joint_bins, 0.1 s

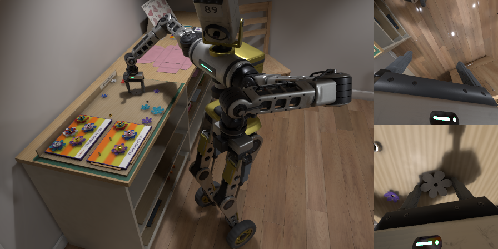R joints 76 102 -112 92 -88 55 -66, 233 -582 27, 0 0 -100, 82 -58 0, 76. L joints 12 115 0 108 117 -95 16, 323 429 349, 0 0 -100, 0 100 0, 110. Torso joints 465. Base. Camera 690 855 949, -37 -68 -63, -86 51 -4

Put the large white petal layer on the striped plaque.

128 128 128 128 128 128 128 173 128 128 128 128 128 128 128 255 128 128 128 128
